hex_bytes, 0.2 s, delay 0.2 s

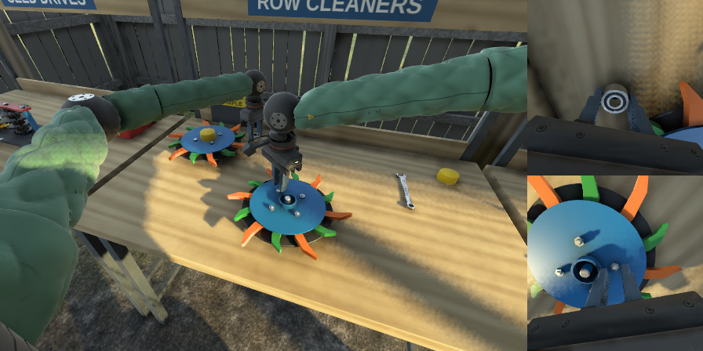R 44 435 497, 0 100 0, -54 0 84, 21. L -34 486 853, 0 100 0, -65 0 -76, 39. Base. Camera 518, 0 63 78, 100 0 0

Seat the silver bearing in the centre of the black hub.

5C96F97CC7FE802753CEC9628EB6AF8057FF788BC5800800800
